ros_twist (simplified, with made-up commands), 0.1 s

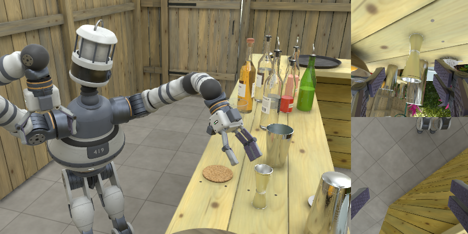R 345 -221 177, 0 0 -100, 0 100 0, 120. L 669 234 126, 75 -3 -66, -9 99 -15, 80. Camera 1234 -363 594, -77 50 -40, 54 84 0

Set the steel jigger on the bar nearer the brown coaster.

right_twist: {linear: {x: 0.000, y: 0.000, z: 0.000}, angular: {x: 0.00, y: 0.00, z: 0.00}}
right_gripper: {position: 0.120}
left_twist: {linear: {x: 0.101, y: 0.034, z: -0.077}, angular: {x: 0.00, y: 0.00, z: 0.00}}
left_gripper: {position: 0.080}
